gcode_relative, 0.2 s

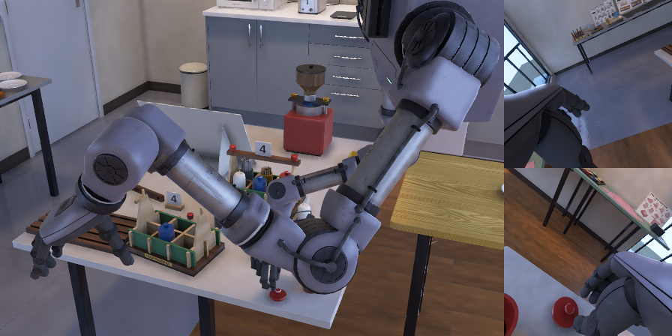R 276 -163 53, 0 0 -100, 37 93 0, 25, tips 15 27 125, 22 67 126, 5 67 125, -11 40 66, -27 38 60. L 573 328 478, -9 -16 -98, -98 16 7, 96, tips 15 12 123, 26 -105 124, 5 -106 125, -16 -106 122, -40 -102 103. Base. Camera 327 1019 966, 0 -90 -44, -100 0 -1

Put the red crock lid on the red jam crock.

T1 G91 G1 X-5.1 Y1.8 Z-6.2 A0.0 B0.0 C0.0 S25.3
